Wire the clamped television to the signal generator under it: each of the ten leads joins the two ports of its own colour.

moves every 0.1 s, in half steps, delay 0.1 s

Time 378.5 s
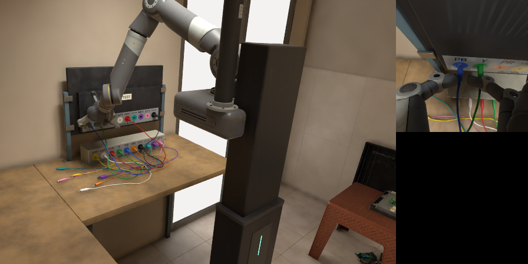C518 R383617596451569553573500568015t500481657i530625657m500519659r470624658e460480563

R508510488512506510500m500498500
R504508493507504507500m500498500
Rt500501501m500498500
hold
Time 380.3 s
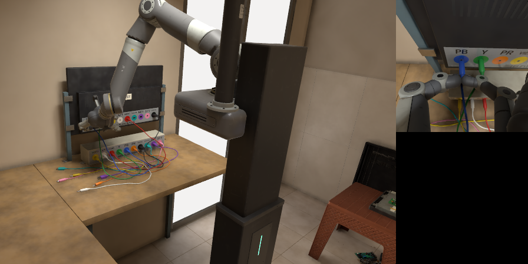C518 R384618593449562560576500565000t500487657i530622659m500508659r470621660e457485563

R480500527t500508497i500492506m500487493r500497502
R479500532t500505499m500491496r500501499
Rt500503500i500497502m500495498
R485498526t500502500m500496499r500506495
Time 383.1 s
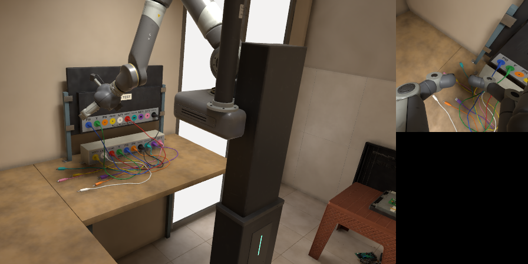C518 R394589550429567522520490597021t500477658i530624657m500521660r470625657e477451550

R528552456499464497500
R530568465501464498500
R532582473501464498500
R530592476501466498500
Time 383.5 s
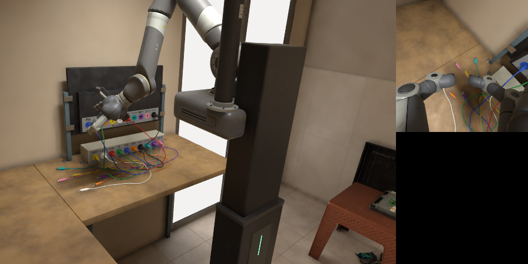C518 R401601540427569503492488599021t500477658i530624657m500521660r470625657e475459560

R529596481503468499500
R528598487503468499500
R525600490501468498500e485594545
R522600493501470498500e486590536
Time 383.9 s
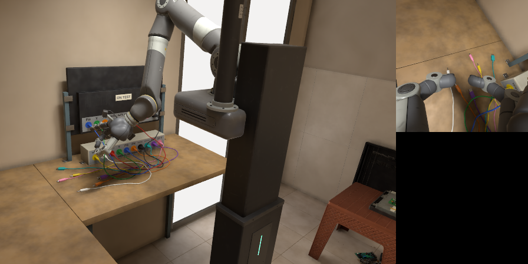C518 R407623536429569486468486593021t500477658i530624657m500521660r470625657e471479574

R516594494501470498500e489586528
R510586495501474498500
R504574498501486498500
R499558497
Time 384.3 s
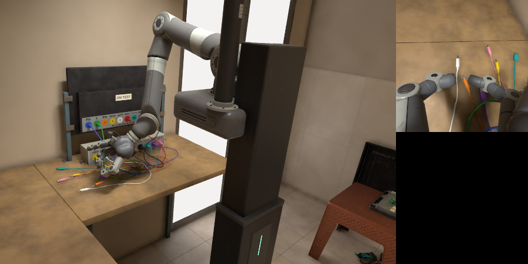C518 R410644534434570473449485585021t500477658i530624657m500521660r470625657e468499581

R499532497
R500508500500500500500
R500498500
hold
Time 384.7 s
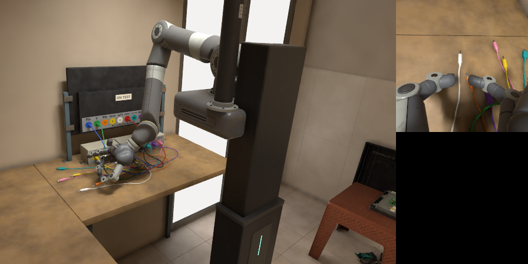C518 R410650534434570472448485584021t500477658i530624657m500521660r470625657e467507582

hold
hold
R476514489500502500500
R453528477500506500500
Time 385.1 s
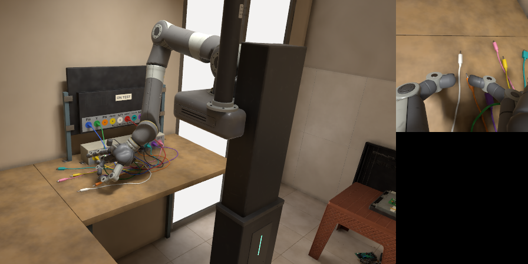C518 R409650533434570472449485584021t500477658i530624657m500521660r470625657e467507581

R451536473501508498500e458538465
R461534479e466534471
R473528487502504501500e479532481
R482522491e484526485
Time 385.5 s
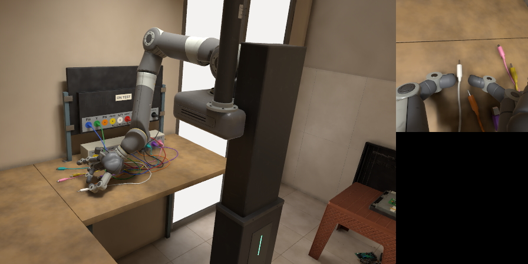C518 R399657528433570475452485586021t500477658i530624657m500521660r470625657e460515576

R492512495500500500500
R497504498
hold
hold
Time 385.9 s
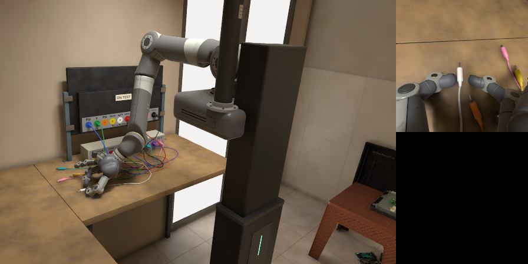C518 R397660527433570475452485587021t500477658i530624657m500521660r470625657e458518574

R502504501t500504500m500495500
R502510501
R502508501t500504500m500494500
R501506503500500500500t500503500m500494499
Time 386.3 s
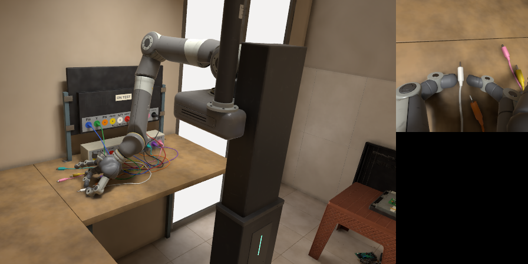C518 R397661527433570475452485587015t500479658i530624657m500517661r470625657e458519574

Rt500503500m500494499
Rm500495500
Rt500503500m500495500
Rt500504500m500495500
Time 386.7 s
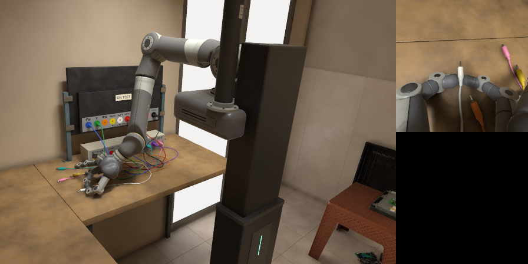C518 R397661527433570475452485587005t500482657i530624657m500511660r470625657e458519574

Rt500501501m500501500
Rt500507496i500497503m500488492r500498502
Rt500514491i500494505m500476482r500495505
Rt500520486i500493506m500468474r500492507
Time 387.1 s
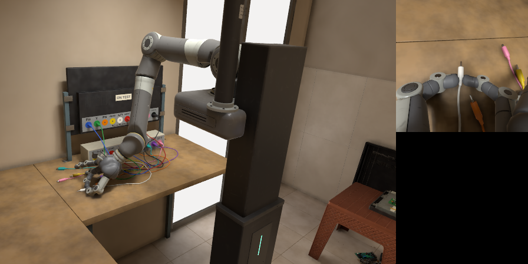C518 R397661527433570475452485587004t500483657i530622659m500510660r470623659e458519574

Ri500492506r500492507
Rt500521486i500492506m500466474r500492506
Ri500508494r500506494
Ri500511491r500513488
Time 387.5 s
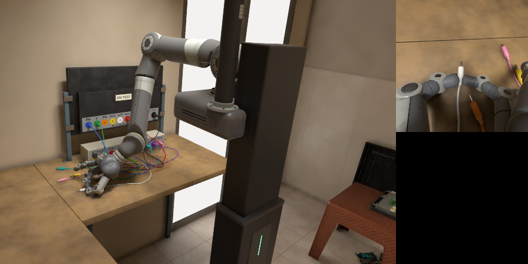C518 R397661527433570475452485587004t500483658i530614665m500510660r470617663e458519574

Rt500522485m500467473r500514487
Rr500504496
Rr500498502
Ri500504496r500496504
hold
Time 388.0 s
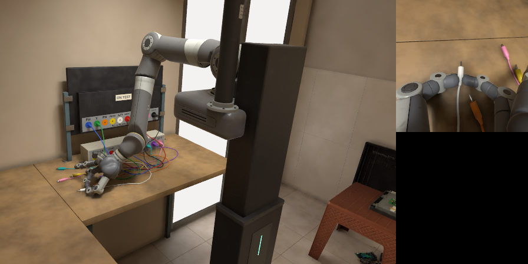C518 R397661527433570475452485587004t500483658i530623659m500510661r470628654e458519574

hold
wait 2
R500486500
R498466499
R493446496
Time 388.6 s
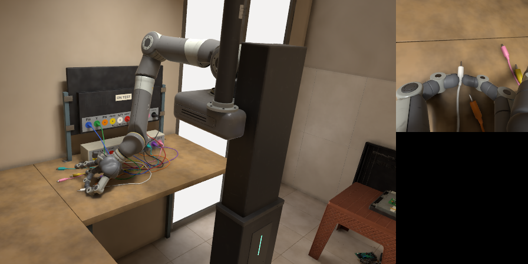C518 R398660527433570475452485587004t500483658i530623658m500510661r470626656e458518574

R492434490498502499500e499436490
R484420487498510499500e498424482
R478412483497516501500e496418473
R475408486496520499500e497414465
